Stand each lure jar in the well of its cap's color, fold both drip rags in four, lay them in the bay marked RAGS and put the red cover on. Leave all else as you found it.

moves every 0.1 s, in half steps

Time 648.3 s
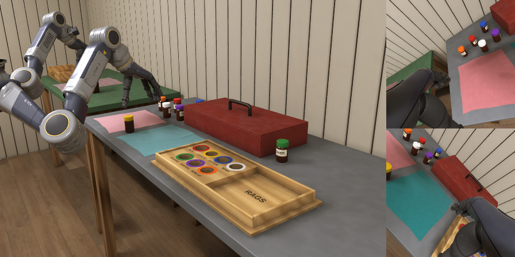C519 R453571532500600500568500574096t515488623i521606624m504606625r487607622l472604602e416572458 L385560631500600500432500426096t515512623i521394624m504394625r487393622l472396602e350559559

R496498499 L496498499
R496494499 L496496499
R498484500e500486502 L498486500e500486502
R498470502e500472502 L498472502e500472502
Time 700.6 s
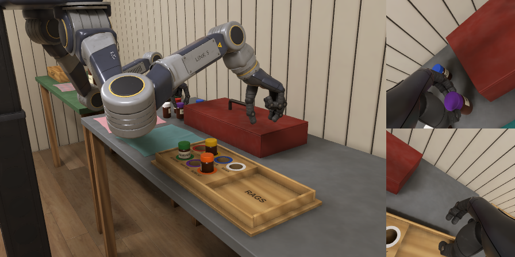C519 R542570471500600500593500537042t515518624i524575625m506576625r490540566l479539560e469542403 L480601638499600500416499445030t515475624i524430626m506431625r490460559l479460553e400578582

L500412480500502500500
L502406462500506500500r500499499l500499498
L505412446500508500500
L507436426500510500500
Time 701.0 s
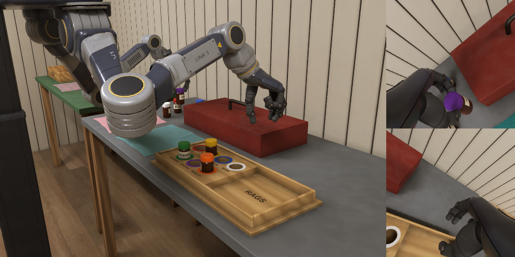C519 R542570471500600500593500537042t515518624i524575625m506576625r490540566l479539560e469542403 L481582630500600500415500448030t515475624i524430626m506431625r490459557l478459551e404575584

L510462408500514500500r499499499
L510484398498514500500e500510482
L511494394498512500500
L509498394498514500500
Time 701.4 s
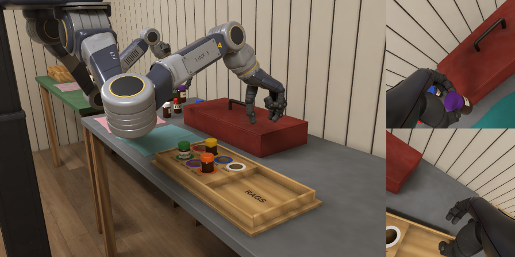C519 R542570471500600500593500537042t515518624i524575625m506576625r490540566l479539560e469542403 L484577608500600500410500457030t515475624i524430626m506431625r490458556l478459551e405577580

L509498396500518500500
L511500396500518500500
L511500396498516500500
L511500396498516500500
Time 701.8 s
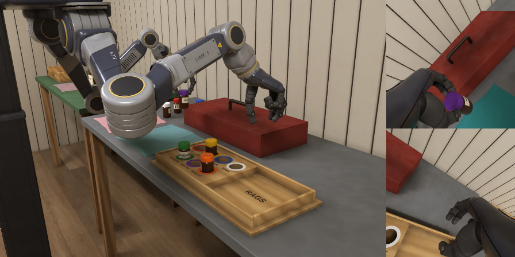C519 R542570471500600500593500537042t515518624i524575625m506576625r490540566l479539560e469542403 L487577584500600500405500469030t515475624i524430626m506431625r490458556l478459551e405579574

L511500396500516500500
L509500396500514500500
L509498396498514500500
L511498396498516500500
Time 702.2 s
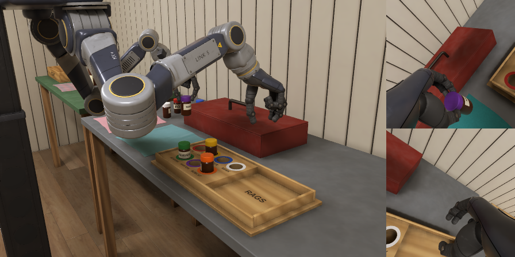C519 R542570471500600500593500537042t515518624i524575625m506576625r490540566l479539560e469542403 L489577561500600500402500480030t515475624i524430626m506431625r490458556l478459551e408579569

L511500396500516500500
L508498398500516500500
L508498398498516500500
L511498396498514500500
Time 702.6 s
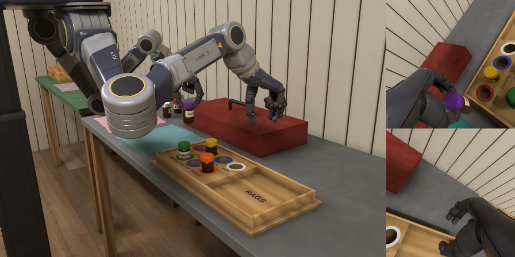C519 R542570471500600500593500537042t515518624i524575625m506576625r490540566l479539560e469542403 L492577538500600500400500492030t515475624i524430626m506431625r490458556l478459551e415577564

L511500396500514500500
L509498396500516498500
L509500396498516498500e536478473
L510510400498516500500
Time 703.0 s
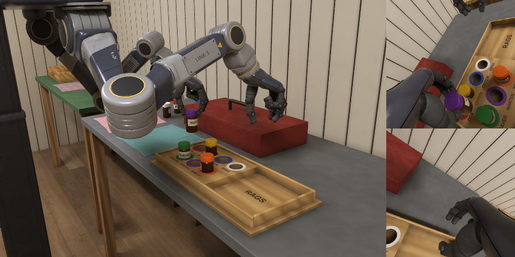C519 R542570471500600500593500537042t515518624i524575625m506576625r490540566l479539560e469542403 L495578514500600500400500504030t515475624i524430626m506431625r490458556l478459551e423573558

L508524410498516500500
L505550434498510498500
L502572462
L497566483
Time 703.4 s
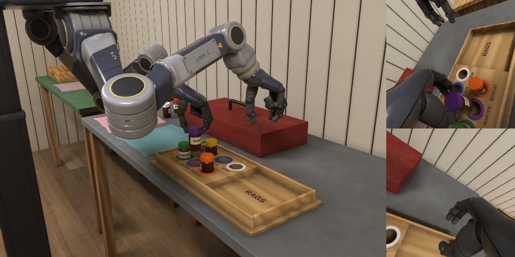C519 R543570471500600500593500537042t515518624i524575625m506576625r490540566l479539560e470542403 L497588499500600500401500511030t515475624i524430626m506431625r490458556l478459551e423573553

L496544497
L497522504500500500500
hold
hold
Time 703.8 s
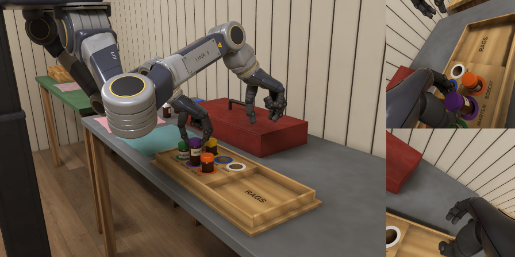C519 R542570471500600500593500537042t515518624i524575625m506576625r490540566l479539560e470542403 L497595498500600500401500511030t515475624i524430626m506431625r490458556l478459551e420575553

hold
L498500502
L498502502
L496506501
L496508501
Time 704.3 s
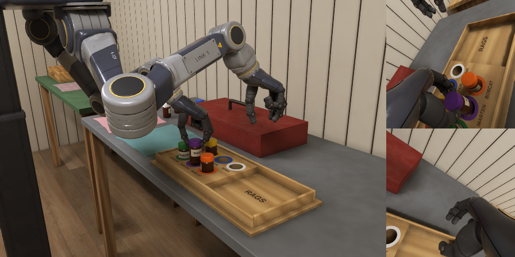C519 R542570471500600500593500537042t515518624i524575625m506576625r490540566l479539560e470542403 L497596498500600500401500511030t515475624i524430626m506431625r490458556l478459551e420575553

L498508502
L498508502
L498510502
L498510502
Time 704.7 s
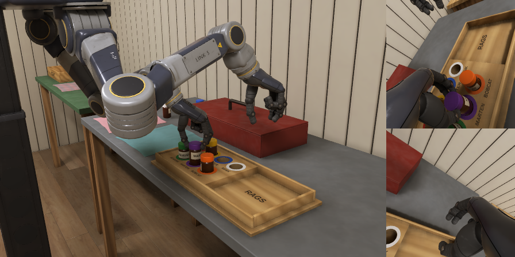C519 R542570471500600500593500537042t515518624i524575625m506576625r490540566l479539560e470542403 L497598499500600500401500511030t515475624i524430626m506431625r490458556l478459551e419576554

L498508500
L496506499
L496508499
L498508502
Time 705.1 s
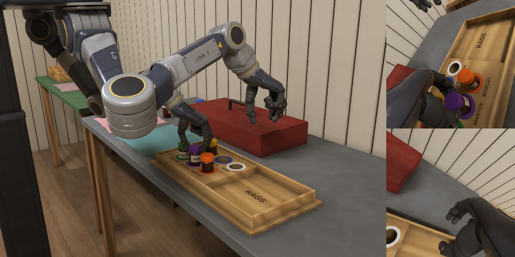C519 R542570471500600500593500537042t515518624i524575625m506576625r490540566l479539560e470542403 L497600498500600500401500511030t515475624i524430626m506431625r490458556l478459551e418576554

L498508502
L498508502
hold
hold
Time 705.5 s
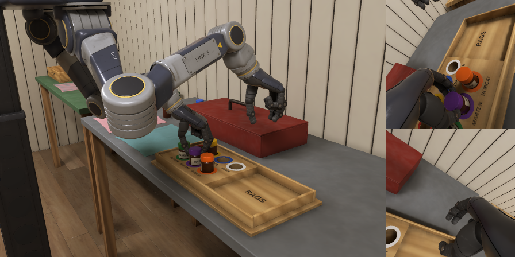C519 R542570471500600500593500537042t515518624i524575625m506576625r490540566l479539560e470542403 L497602499500600500401500511030t515475624i524430626m506431625r490458556l478459551e417577554

L498500500t501485496i499509498m500507498
Lt500499500i500501500m500501500
Lt500501500i500498500m500499500
Lt500502500i500497500m500497500
Lt500503500i500496500m500496500
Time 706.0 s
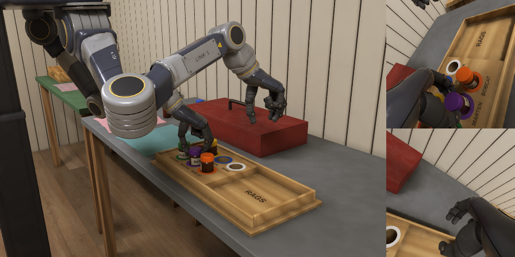C519 R542570471500600500593500537042t515518624i524575625m506576625r490540566l479539560e470542403 L497602498500600500401500511034t514477624i524428626m506429625r490458556l478459551e417576554

Lt500506500i500495500m500494500r500501502l500501501
Lt501505500i500498500m500497500r501503503l501502505
Lt501503500r500501506l500501504
Lt501500500l501502504
